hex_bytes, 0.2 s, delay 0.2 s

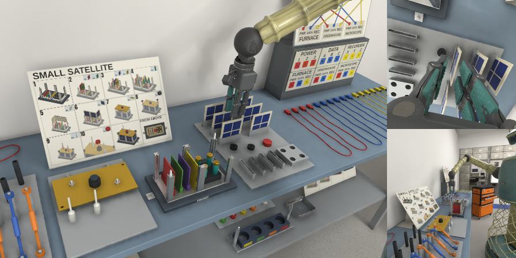R 192 555 927, -1 100 -1, -44 0 90, 24. Camera 1518, 5 57 82, 100 -9 0

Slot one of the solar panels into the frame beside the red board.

7F380D819800800800C9E
